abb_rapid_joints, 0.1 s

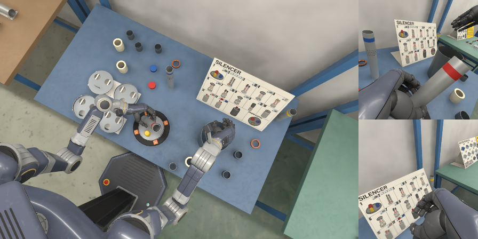R joints 53 25 -42 110 10 -76 65, 550 -318 336, 53 37 -77, 57 -82 0, 21, tips 15 29 124, 21 65 125, 4 65 125, -12 65 121, -28 68 109. L joints -15 8 9 91 49 -75 -1, 422 -25 199, -35 -67 -66, -91 40 7, 29, tips 14 -25 124, 22 -69 125, 5 -70 125, -13 -69 121, -28 -66 109. Torso joints 706. Base. Camera 325 -229 1260, 16 8 -98, 46 -89 1
T_ROB_R: MoveAbsJ [53.5,25.0,-41.9,110.3,10.1,-76.0,65.2], vmax, fine, tool0;
T_ROB_R: g_MoveTo 21.3;
T_ROB_R: Set_thumb [14.6,29.0,124.2];
T_ROB_R: Set_index [20.6,65.2,124.9];
T_ROB_R: Set_middle [4.2,65.2,125.0];
T_ROB_R: Set_ring [-12.3,65.4,121.5];
T_ROB_R: Set_little [-28.0,68.1,109.4];
T_ROB_L: MoveAbsJ [-15.3,8.0,8.5,91.2,48.7,-74.7,-1.4], vmax, fine, tool0;
T_ROB_L: g_MoveTo 29.0;
T_ROB_L: Set_thumb [14.5,-25.5,123.9];
T_ROB_L: Set_index [21.9,-69.1,125.0];
T_ROB_L: Set_middle [4.6,-69.8,125.2];
T_ROB_L: Set_ring [-12.7,-68.9,121.5];
T_ROB_L: Set_little [-27.9,-66.0,109.0];
Set_torso [705.8];
Set_base [0.0,0.0,0.0];

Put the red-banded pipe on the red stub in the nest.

T_ROB_R: g_MoveTo 21.6;
T_ROB_R: Set_thumb [14.7,28.8,124.3];
T_ROB_R: Set_index [20.6,65.4,125.0];
T_ROB_R: Set_middle [3.8,65.7,125.1];
T_ROB_R: Set_ring [-12.3,65.5,121.5];
T_ROB_R: Set_little [-27.9,68.2,109.4];
T_ROB_L: MoveAbsJ [-11.7,9.9,11.6,85.1,58.5,-79.4,-6.9], vmax, fine, tool0;
T_ROB_L: g_MoveTo 14.2;
T_ROB_L: Set_thumb [16.7,-59.9,109.8];
T_ROB_L: Set_index [20.7,-48.9,118.3];
T_ROB_L: Set_middle [4.7,-58.3,121.1];
T_ROB_L: Set_ring [-12.6,-63.1,120.2];
T_ROB_L: Set_little [-27.7,-66.6,109.0];
Set_base [0.1,-0.1,0.0];
